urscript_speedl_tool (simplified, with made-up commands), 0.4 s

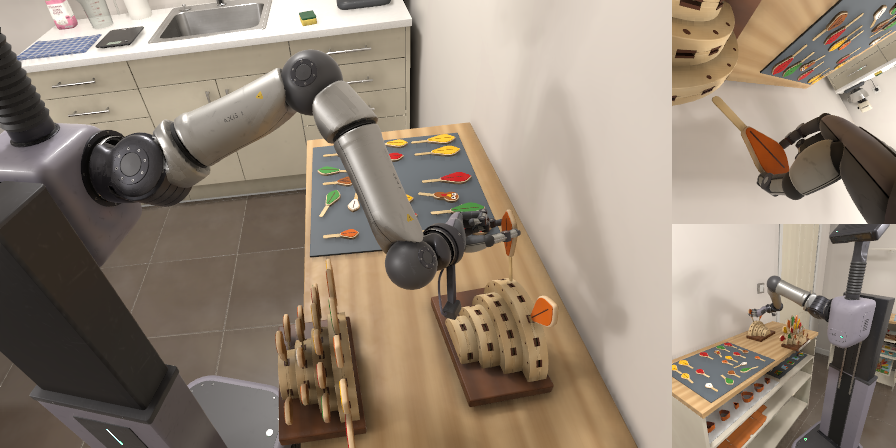R 215 509 524, 99 1 14, -14 39 91, 24, tips 13 15 104, 12 65 105, 5 38 53, -8 36 47. Base. Camera 712, -7 67 74, 99 11 0

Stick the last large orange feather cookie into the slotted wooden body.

speedl(in_tool([0.017, 0.007, 0.001, 0.00, -0.05, -0.01]), a=5)
rq_move(228)
set_thumb([0.000, 0.000, 0.000])
set_index([0.000, 0.000, 0.000])
set_middle([0.000, 0.000, 0.000])
set_ring([0.000, 0.000, 0.000])
set_base([0.000, 0.000, 0.000])
